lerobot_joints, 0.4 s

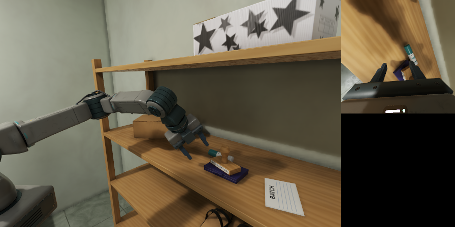R joints 32 79 -97 98 -66 -88 -151, 238 -618 61, 37 -46 -81, 24 -80 56, 63. Torso joints 418. Camera -342 -581 321, 97 8 -22, 7 -100 -4
{"j1.pos": 31.9, "j2.pos": 79.3, "j3.pos": -96.8, "j4.pos": 97.9, "j5.pos": -66.4, "j6.pos": -88.2, "j7.pos": -150.5, "grip.pos": 57, "t1.pos": 417.8}

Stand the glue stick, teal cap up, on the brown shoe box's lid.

{"j1.pos": 29.0, "j2.pos": 82.9, "j3.pos": -100.9, "j4.pos": 90.4, "j5.pos": -69.6, "j6.pos": -83.5, "j7.pos": -154.3, "grip.pos": 57, "t1.pos": 417.8}
